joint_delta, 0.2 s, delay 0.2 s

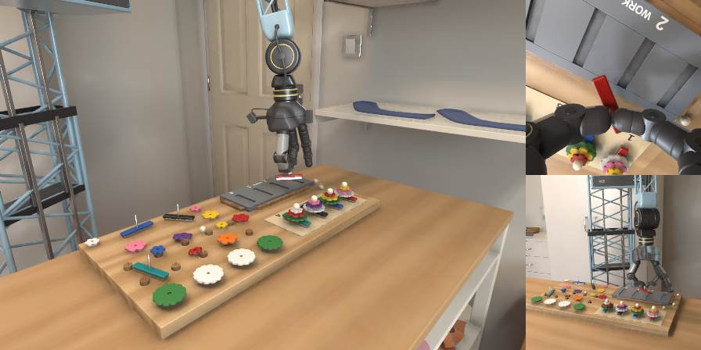R joints -11 70 -3 97 1 9 -79, 700 86 91, 7 -3 -100, 4 100 -3, 0, tips 0 -14 157, 30 98 175, 0 9 159, -30 98 175. Torso joints 881. Camera 895 -757 373, -28 90 -32, 95 30 -1

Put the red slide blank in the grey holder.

R429505458494591502630500t500502498i500496501m500496498r500496501
